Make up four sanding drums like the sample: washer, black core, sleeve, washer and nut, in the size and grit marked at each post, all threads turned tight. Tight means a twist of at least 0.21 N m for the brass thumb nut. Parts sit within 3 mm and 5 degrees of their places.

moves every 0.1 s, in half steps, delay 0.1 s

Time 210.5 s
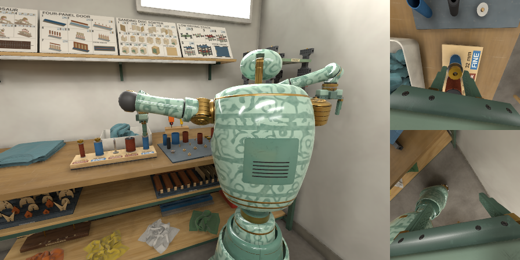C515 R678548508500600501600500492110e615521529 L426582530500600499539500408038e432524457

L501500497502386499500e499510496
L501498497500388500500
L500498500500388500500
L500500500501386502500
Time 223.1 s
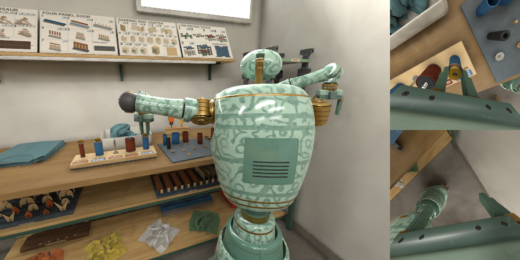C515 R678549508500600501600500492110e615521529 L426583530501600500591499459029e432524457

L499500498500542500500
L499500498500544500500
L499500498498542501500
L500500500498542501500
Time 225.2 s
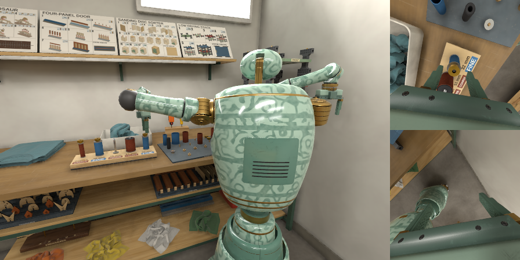C515 R678548508501600501600500492110e615521529 L431576530500600499546499411069e433522458

L611492510500496500500
L627502515500494500500
L633504522
L633504526499496498500
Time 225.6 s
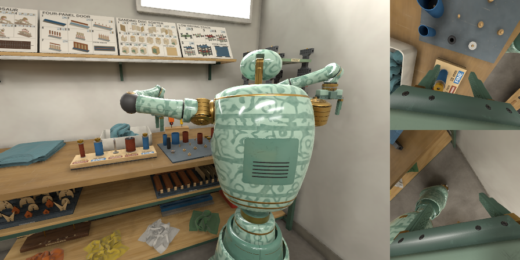C515 R678548508501600501600500492110e615521529 L455575534499600500549500413069e432528465

L631502529499494498500
L633502528501494497500e525578616
L633500526501494497500e538560618
L633498522e548532615
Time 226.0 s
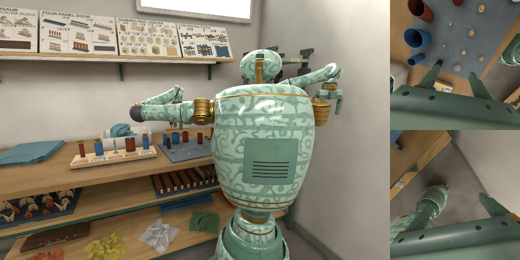C515 R678548508501600501600499492110e614521529 L483575540500600500553500415069e436543489

L636500517499496498500e555510610
L636502510499496498500e564494605
L635504507499494498500e570492599
L633512501e580496592
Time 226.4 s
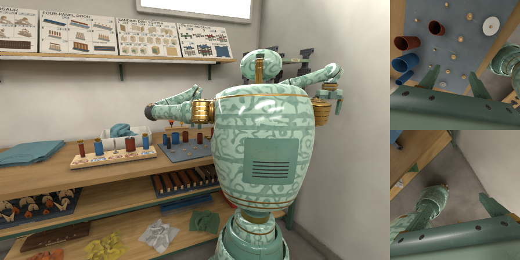C515 R678549508501600501600499492110e614521529 L511575543500600499556500417069e449543512

L629526496501496497500e588512583
L621542490501496497500
L611552487
L588548486499498498500e567526539
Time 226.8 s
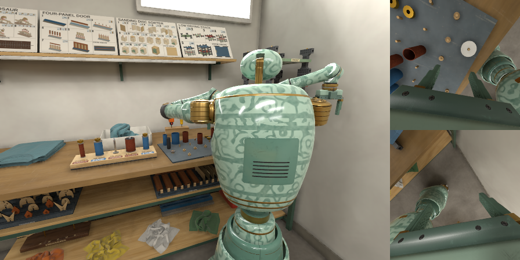C515 R678549508501600501600500492110e614521529 L536583542499600500558500418069e467547528

L557536488e543516522
L531522492
L516512497
L508506499
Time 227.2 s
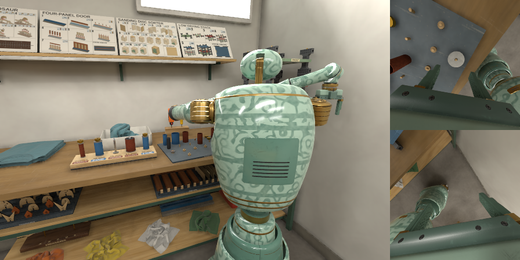C515 R678548508501600501600500492110e615521529 L545588540500600500558500419069e474549531

hold
hold
hold
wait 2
L499520498
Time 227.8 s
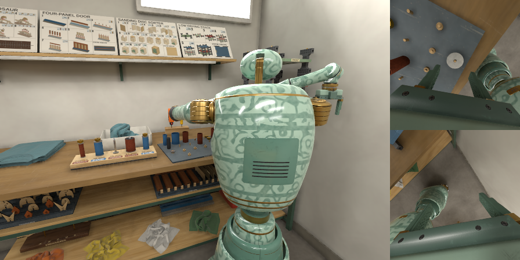C515 R678549508500600501600500492110e615521529 L545588540500600499558500419069e474550531

L501544497502500499500
L499568498
L499580498
L499570498
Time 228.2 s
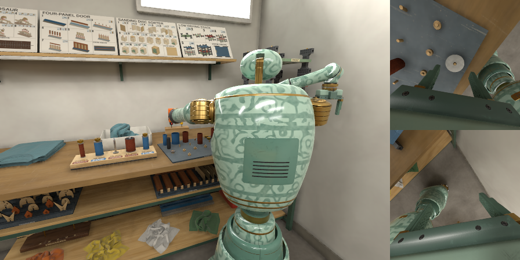C515 R678549508500600501600500492110e615521529 L545599540500600500558500419069e474557529

L499548498
L500526500e497506497
L499514498500500500473e498494501
hold
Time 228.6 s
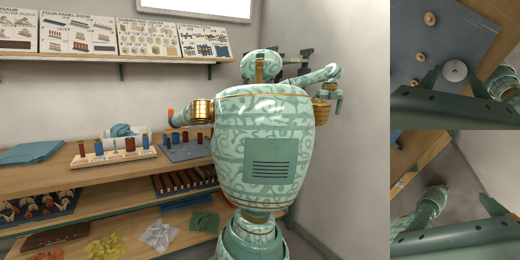C515 R678549508500600501600500492110e615521529 L545608540500600500558500419064e473560528

hold
hold
L500496500
L500480500
L500454500
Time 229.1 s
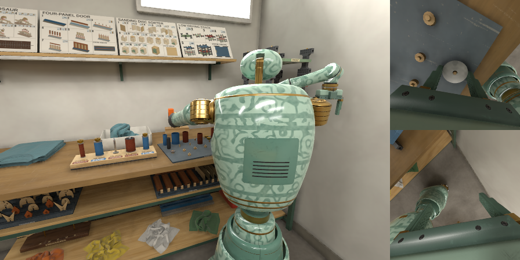C515 R678549508500600501600500492110e615521529 L545608540500600500558500419057e473558528

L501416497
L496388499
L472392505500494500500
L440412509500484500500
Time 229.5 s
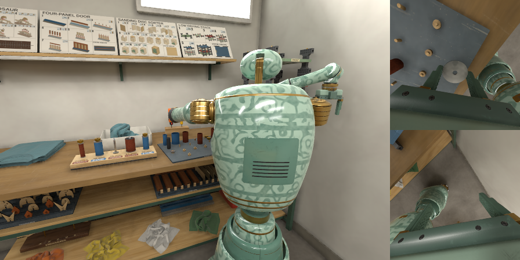C515 R678549508500600501600500492110e615521529 L544590540500600501559500419057e472547530

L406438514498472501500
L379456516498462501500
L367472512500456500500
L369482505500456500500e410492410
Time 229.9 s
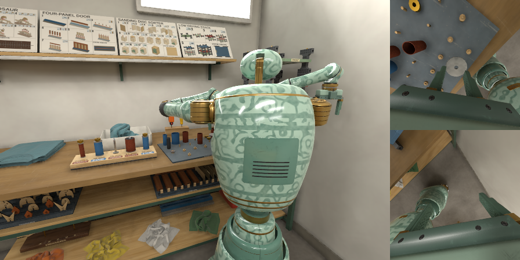C515 R678549508500600501600500492110e615521529 L524578543501600500575499434042e454540517

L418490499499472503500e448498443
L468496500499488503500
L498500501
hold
